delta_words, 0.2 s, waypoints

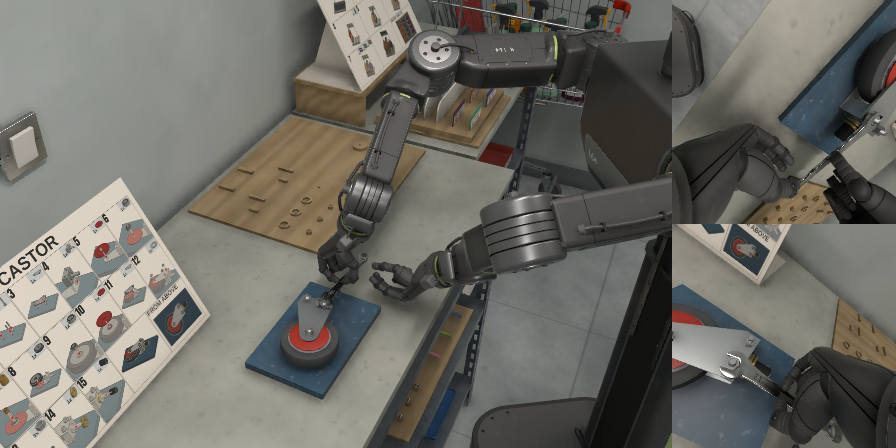R 11 882 970, 23 95 -22, -78 31 55, 3, tips 14 27 90, 15 48 92, 6 37 53, -8 36 47, -18 35 43. L 76 877 994, -84 0 54, 0 -100 0, 14, tips 12 -26 105, 20 -53 106, 5 -53 105, -8 -34 55, -18 -33 50. Base. Camera 938, 0 61 79, 100 0 0

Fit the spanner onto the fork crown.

R near 1 close 2t502509495i501494497m500500500r500500500l500499500 L left 11 down 1 away 8 open 1t500501500i500499500m500500500r499500500l500500501 B500500500
